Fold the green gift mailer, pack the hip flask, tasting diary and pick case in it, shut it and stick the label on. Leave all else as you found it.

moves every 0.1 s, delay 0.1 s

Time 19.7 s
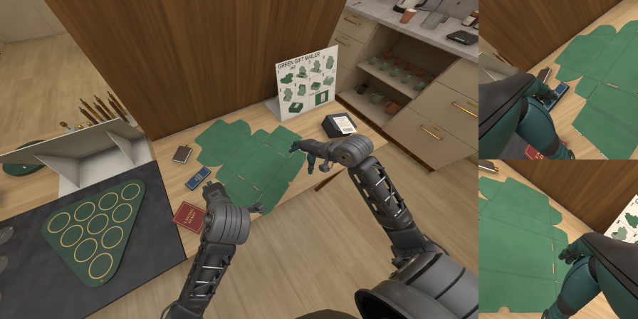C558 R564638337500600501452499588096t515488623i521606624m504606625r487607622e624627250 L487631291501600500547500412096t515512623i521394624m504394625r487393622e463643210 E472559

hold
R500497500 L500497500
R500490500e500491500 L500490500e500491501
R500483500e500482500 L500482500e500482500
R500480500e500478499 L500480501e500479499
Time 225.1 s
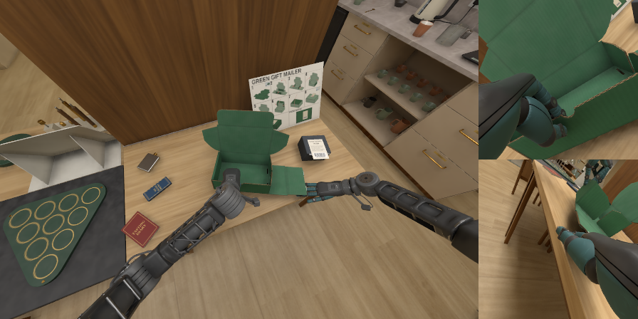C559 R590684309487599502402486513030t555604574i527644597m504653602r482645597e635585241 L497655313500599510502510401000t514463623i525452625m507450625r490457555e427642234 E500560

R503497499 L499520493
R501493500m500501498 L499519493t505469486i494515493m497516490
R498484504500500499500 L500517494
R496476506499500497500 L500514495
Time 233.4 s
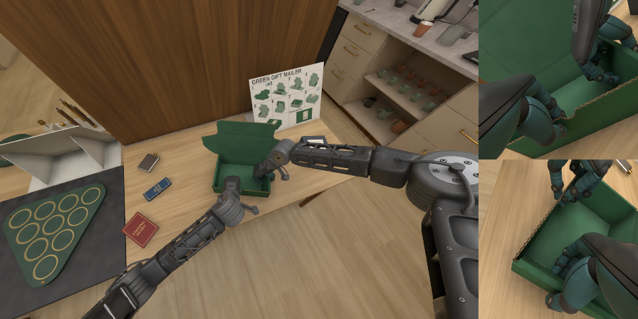C559 R531669325535593497407535509031t515524624i524569626m506571625r490541566e597569280 L497663310501599512502512401000t514463624i524452625m505450625r490457555e425644229 E500560

R504503498r500500497
Ri499494499
R504504497t500506499i499493498m500494498
Rr500500499
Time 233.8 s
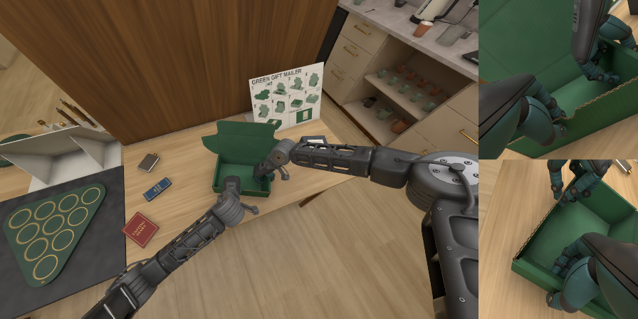C559 R531669325535594497407535509029t515526624i524569626m507571625r490541563e598569280 L497664310501599512502512401000t514463624i524452625m505450625r490457555e425644229 E500560

Rt501507498m500493498r500500499
R505504497t501508498i499492498r500500498
Rt501509498m499492498
hold
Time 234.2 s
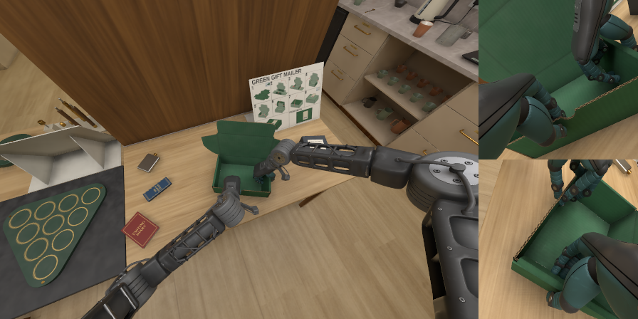C559 R531669325535594497407535509027t516528623i524568625m507571625r490541562e598569280 L497664310501599512502512401000t514463624i524452625m505450625r490457555e425644229 E500560

Rt500510498i499491498m499491498r500501499
R505504497t501511498i499490498
Rt501512497m500490497
Rt501513497i499489497m500489497r500500499
R505504497
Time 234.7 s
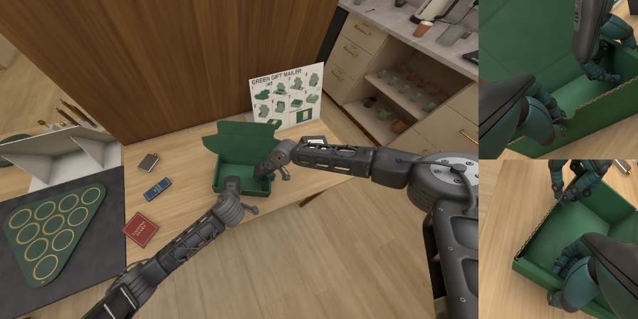C559 R531669325535594497407535509025t515529623i524568625m507570625r490542560e598569279 L497664310501599512502512401000t514463624i524452625m505450625r490457555e425644229 E500560

R505504497t501514496i498488497m499488496
hold
Rt501514496i498488497m499489496r500501499
Rt502515495i499488496m500489496
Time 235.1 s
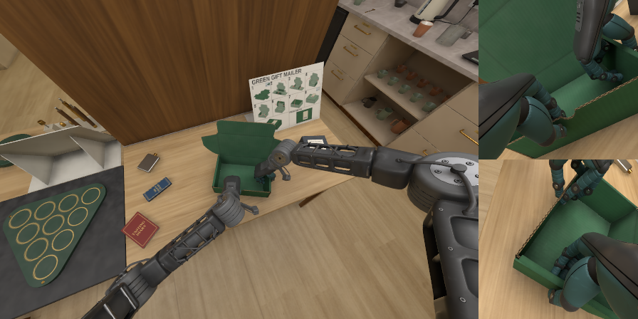C559 R532669325535594497407535509019t515532622i523565625m506566624r490541560e598569279 L497663310501599512502512401000t514463624i524452625m505450625r490457555e425644229 E500560

Rt502516495i499488496m500489496
Rt502517494i499487496m500489496r500500499
Rt502517494
Rt502518494i498488497m499491497
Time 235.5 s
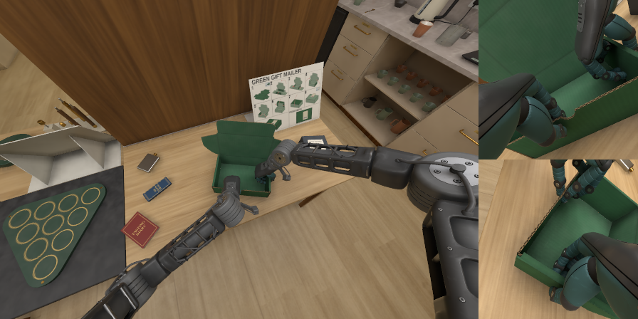C559 R533670325536593497407536509011t515535622i523561624m506562623r490542559e598569279 L497663310501599512502512401000t514463624i524452625m505450625r490457555e425644229 E500560

Rt502520493i498489497m499492497r500500499
Rt503521492i498488496m499491497
Rt503523491i498488496m500491497r500500498
Rt503525489i498487495
R501500498t503527489i498486495m500490496
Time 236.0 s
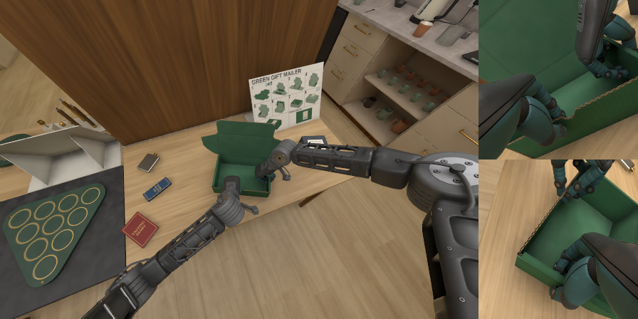C559 R533670324536593497407536509007t515536622i523557624m506558623r490543557e598569280 L497663310501599512502512401000t514463624i524452625m505450625r490457555e425644229 E500560

R502500498t503527488
R502499498500500501500
R503499498500500502500
R503499498500500502500
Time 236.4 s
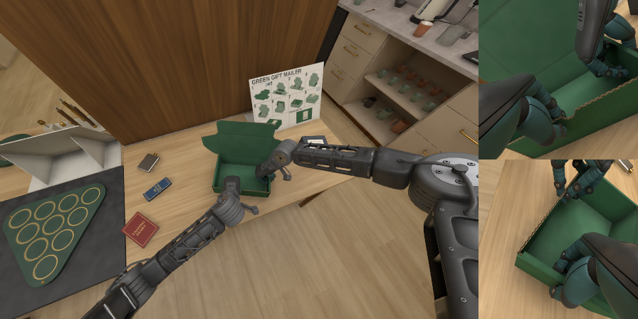C559 R533669324535594497407535509006t515537622i523558625m506558624r490544557e599569279 L497663310501599512502512401000t514463624i524452625m505450625r490457555e425644229 E500560

R504498499500500502500
R504498499500500503500
hold
hold
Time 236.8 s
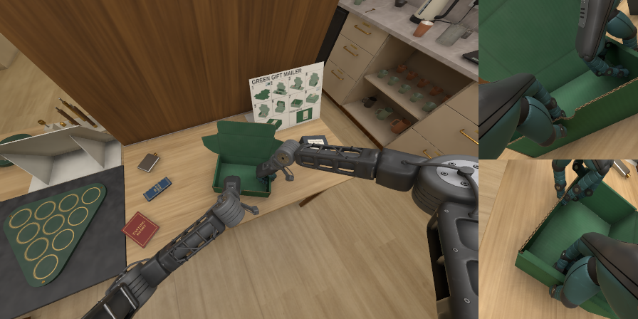C559 R533669324532595498406532508006t515537623i523558625m507558624r490544556e601570278 L497663309501599512502512401000t514463624i524452625m505450625r490457555e425644229 E500560

Rt502525489r500499499
R503497501t501512496i499493498m499495498r500499500
R503495501t500499500i500501500m500501500r500500501
R503492501500501503500t500498500i500502500m500502500
R504491501500501504500t500497500i500502500m500502500
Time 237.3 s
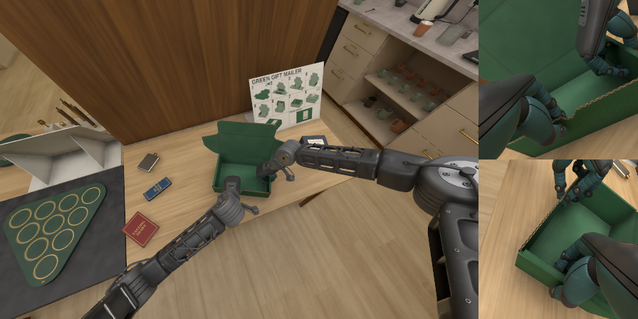C559 R533668324532595498405532508009t515536623i524560626m506559624r490544557e602569278 L497663309501599512502511401000t514463624i524453625m505450625r490457555e425644229 E500560

R503491500501501507500t500498500
R502493499501501511500m500499499
R502494498501500515500i499498499r500500499
R502497498501500517500e522515483
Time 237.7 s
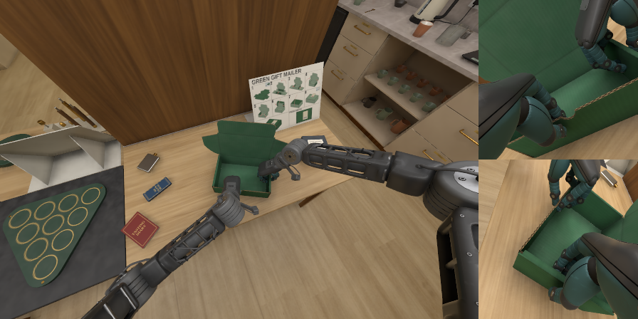C559 R534665324519598498402519509013t515534623i524562626m506562624r490544557e610572273 L497663310501599512502512401000t514463624i524453625m505450625r490457555e425644229 E500560

R502499498501500518500
R502500499502500517500
R502501499501500511500t500499500i500501500r500499503
Rt500498501i501502500m500501501r500497505
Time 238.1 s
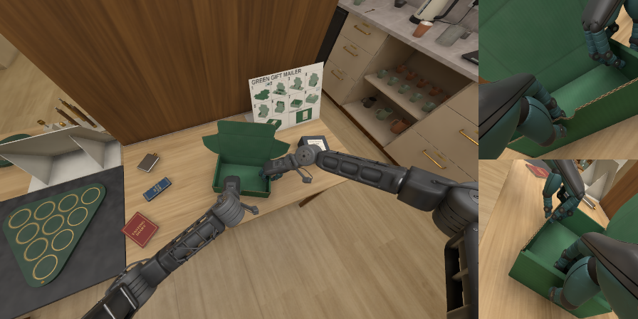C559 R534664324497600500400497509012t515534623i523561625m507561624r490544556e616579267 L497664310501599512502511401000t514463624i524453625m505450625r490457555e425644229 E500560

Rr500497505
Rt500498501m500501501r500498504
Rm500501501r500499504
hold
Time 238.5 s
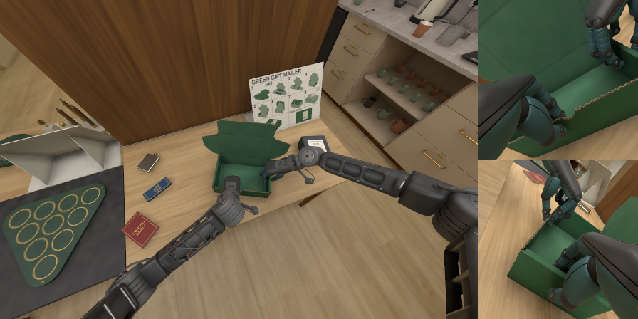C559 R534664324493600500401493509016t515532624i524563625m507562625r490541562e617580266 L497664310501599512502512401000t514463624i524453625m505450625r490457555e425644229 E500560

R499500498t500499500m500501500r500500503
hold
Rr500500501
hold
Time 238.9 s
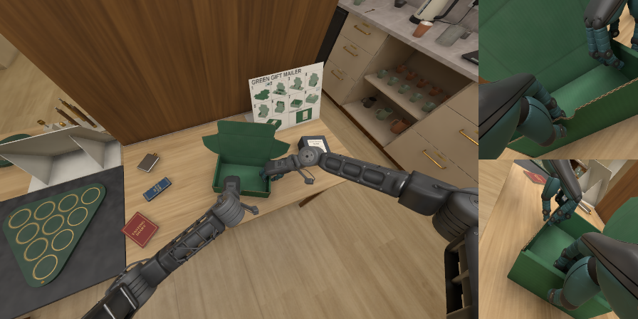C559 R534664324493600500401493509018t515530624i524563625m507563625r490540566e617580266 L497664310501599512502512401000t514463624i524453625m505450625r490457555e425644229 E500560

hold
R500502498t500504500i500496500m500495500
R500503498
R500504499i500496500m500495500
R500504499t500503500i500496500m500495500
R500505499t500503500i500501500m500501500
